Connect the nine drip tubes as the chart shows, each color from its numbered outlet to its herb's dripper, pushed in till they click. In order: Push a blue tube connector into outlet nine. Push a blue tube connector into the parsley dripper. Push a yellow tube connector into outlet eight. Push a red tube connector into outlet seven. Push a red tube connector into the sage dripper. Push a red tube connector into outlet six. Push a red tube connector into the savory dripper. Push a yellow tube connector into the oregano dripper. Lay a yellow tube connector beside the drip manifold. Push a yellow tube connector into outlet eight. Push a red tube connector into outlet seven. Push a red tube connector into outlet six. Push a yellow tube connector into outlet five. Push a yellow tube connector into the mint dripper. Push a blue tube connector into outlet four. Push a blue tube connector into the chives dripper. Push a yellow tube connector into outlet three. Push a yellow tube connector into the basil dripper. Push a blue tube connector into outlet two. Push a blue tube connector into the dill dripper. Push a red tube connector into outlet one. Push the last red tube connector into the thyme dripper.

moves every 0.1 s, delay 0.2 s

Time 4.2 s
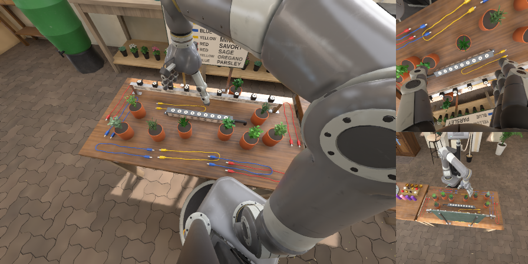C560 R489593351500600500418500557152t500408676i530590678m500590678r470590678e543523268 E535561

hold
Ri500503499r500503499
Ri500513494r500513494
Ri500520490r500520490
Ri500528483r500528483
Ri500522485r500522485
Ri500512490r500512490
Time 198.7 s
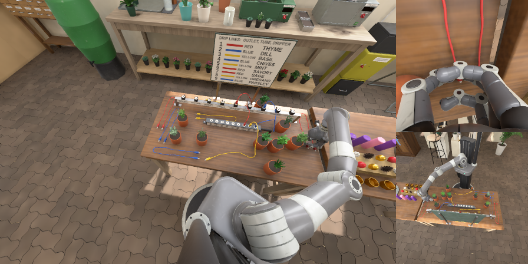C560 R693711343510598482594484470010t500474659i530475619m500507664r470475619e639638269 E535561

hold
hold
hold
hold
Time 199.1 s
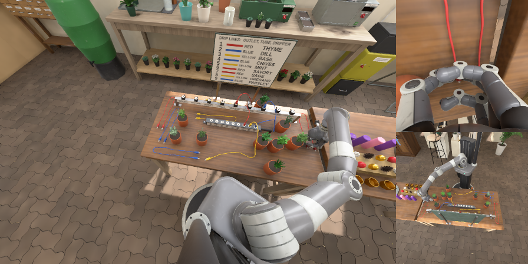C560 R693711343510598482594485470009t500474659i530475619m500506664r470475619e639638269 E535561

hold
hold
hold
hold
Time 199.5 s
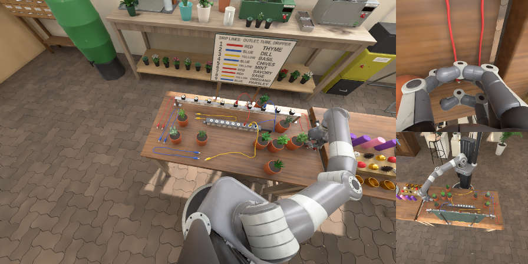C560 R693711344510598482594485470009t500473659i530475619m500506664r470475619e639638269 E535561

R500499500e499503498
R500496500
R503492498
R506488496m500496499
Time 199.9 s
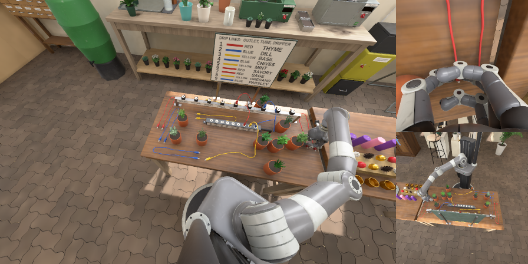C560 R693710343510598482594485470009t500473659i530475619m500505664r470475619e638638269 E535561

R511486493m500495498
R513486489m500495498
R509489481m500495498
R504492472e508503470
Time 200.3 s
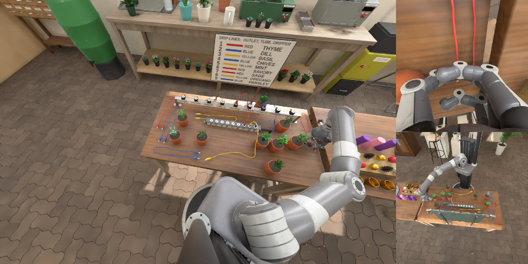C560 R695706342510598482594484470007t500473659i530475619m500504664r470475619e639636268 E535561

R499496464500501500500e508508460
R493499462500503500500e507507456
R488501465500507501500e505504461
R486501471499511501500e503499470
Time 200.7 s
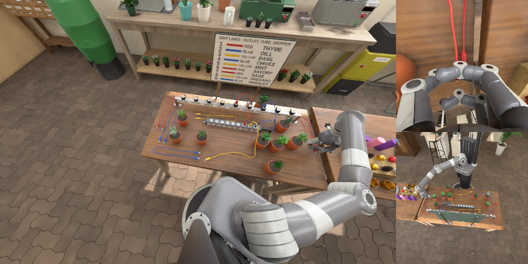C560 R698702330511598482594484470008t500472659i530475619m500503664r470475619e643637256 E535561

R483500477499515501500e503495477
R482500481499518501500e502493480
R482500482499519501500e502491483
R481500483500519501500e502490482
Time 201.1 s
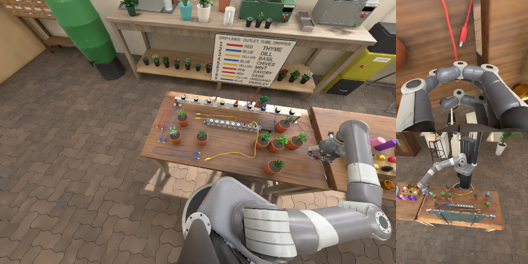C560 R690702316508598481587484453007t500472660i530475619m500503664r470475619e645636238 E535561

R481501483500519501500e501492481
R480503483499519501500
R479505486499519501500
R478507487500519501500
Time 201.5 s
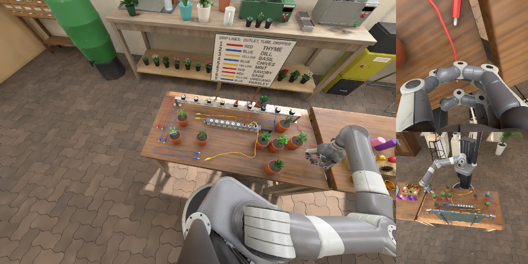C560 R683702309503598480572484433007t500473659i530475619m500502664r470475619e645634231 E535561

R479508487500518501500e498499484
R482509489500515501500
R487510493500511501500
R492510496500507501500
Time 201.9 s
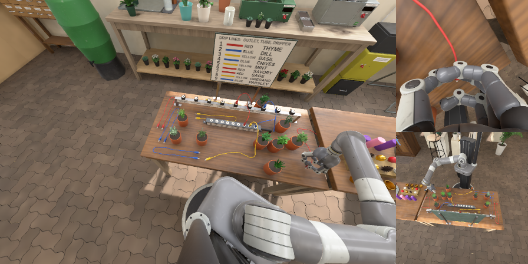C560 R674705303497598480551484415007t500472659i530475619m500502664r470475619e645631224 E535561

R496508498
R499506500
hold
hold
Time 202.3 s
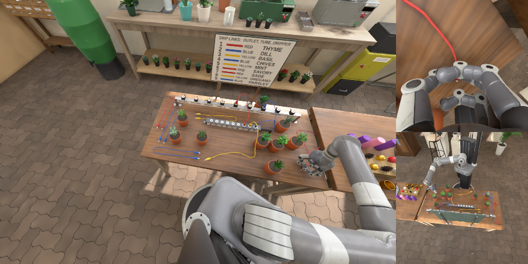C560 R670709301494598480541484410007t500472659i530475619m500502664r470475619e644633221 E535561

hold
hold
Rt500499500m500507505
Rt500499500m500512506
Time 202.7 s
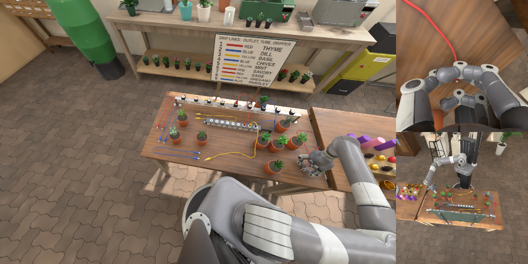C560 R670710301494598480541484410007t500473659i530475619m500502664r470475619e644633221 E535561

Rm500512506
Rt500501500m500513505
Rt500501500m500509504
Rm500509504
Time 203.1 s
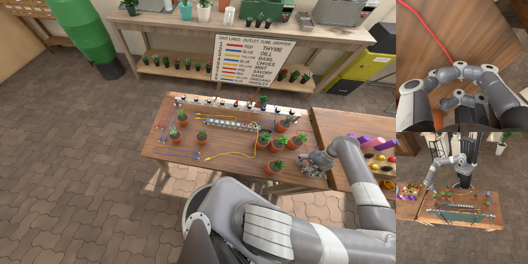C560 R670710301494598480541484410017t500472660i530475619m500513669r470475619e644633221 E535561

Rm500507504
Rt500500501m500505504
Rm500503503
R500502499m500502503
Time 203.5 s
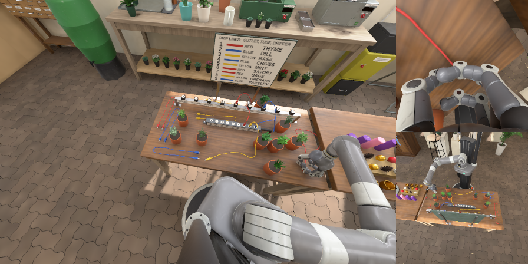C560 R670710301494598480541484410022t500473659i530475619m500518672r470475619e644633221 E535561

Rm500502503
Rm500502503
hold
Rm500504503
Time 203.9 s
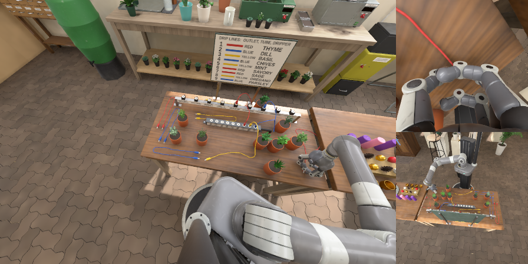C560 R670709301494598480541484410021t500473660i530475619m500517673r470475619e644633221 E535561

R500502499m500506503
R500498499m500508504
R500491499m500510504
R500481500m500509503e502489500
R500475500m500499501e502485499
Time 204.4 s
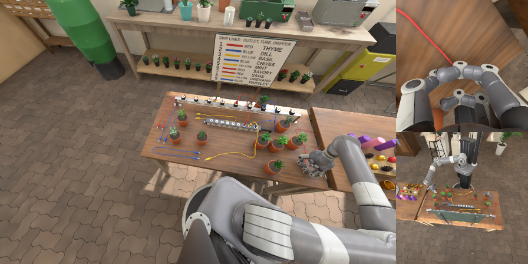C560 R670708301494598480541484410026t500473660i530475619m500522676r470475619e644631221 E535561

R499479500m500494500e502486500
R500485500m500493500
R500492500m500495500
hold
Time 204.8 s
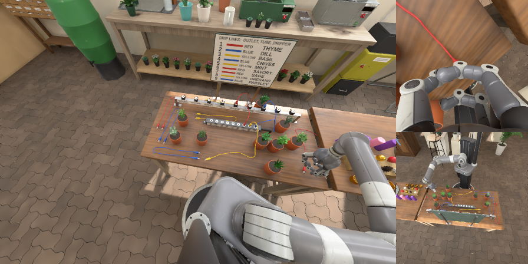C560 R670700301494598480541484410028t500473660i530475619m500524678r470475619e645626220 E535561

R500500500
hold
Rt500497498i500512528m500516498r500512528
Rt500498498i500572563m500515483r500572563
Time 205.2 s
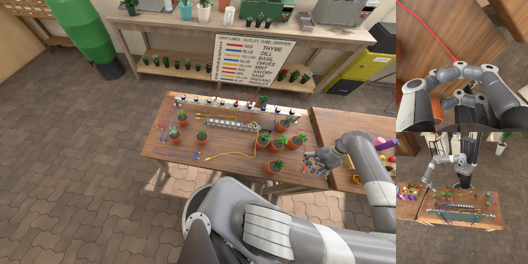C560 R670698301494598480541484410023t500473660i530475619m500519677r470475619e645624220 E535561

R500499500499500501500t500499498i500647535m500513483r500647535
R500499501499501502500i500637506m500504487r500637507
R500499502499501503500t500501500m500495496
R500499501498500503500t500504498m500494499
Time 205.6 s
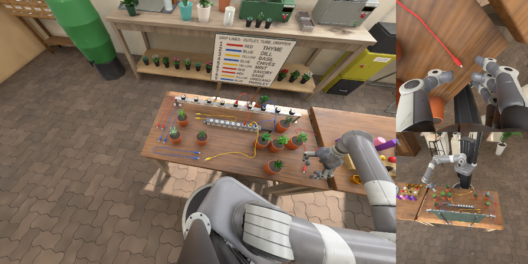C560 R670698301493598479541484410037t500471658i530573684m500532662r470573684e645624221 E535561

R500498501498500503500t500498497
R500498501499501503500m500495500
R500498501499501503500t500499502i500506495r500501499
R500498502498500503500t500505500m500498499
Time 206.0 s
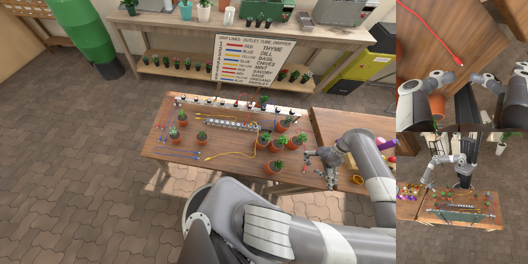C560 R670697301488597477541484410031t500472657i530619662m500526660r470624658e646622224 E535561

R500498502498500503500t500509498i500502498m500495497r500498502
R499499501498501502500t500501499i500502498m500498499r500501499
R499499501499501503500t500502499i500499501m500493498r500499501
R500498501499500503500t500497501i500502498m500502501r500502498
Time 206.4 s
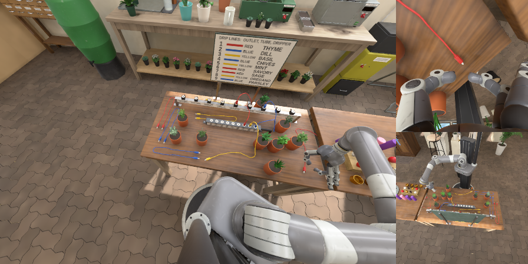C561 R670696302484595475541484410022t500476657i530622659m500522659r470623659e646620227 E535561

R500498501498501503500t500501500i500499501m500498500r500500499
R500498501498501503500t500499501i500501499m500503502r500502498
R500498502498500503500i500503497r500504496
R500498501498500503500r500503497
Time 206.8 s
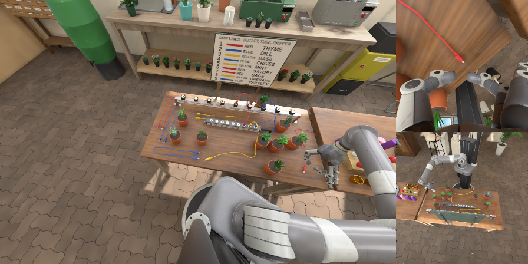C560 R669695302479594473541483410021t500476657i530622660m500520659r470620661e647618231 E535561

R500499501499501503500r500505496
R500499501499501502500i500504496m500501500
R500499501499500502500i500504496e500502505
R499499501499500502500
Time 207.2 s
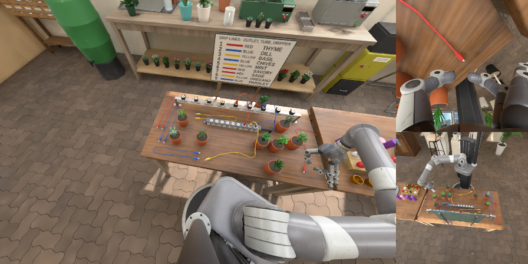C560 R669695303475592471540483410023t500475658i530622660m500522660r470622660e647617234 E535561

hold
R500499500499500501500
hold
hold
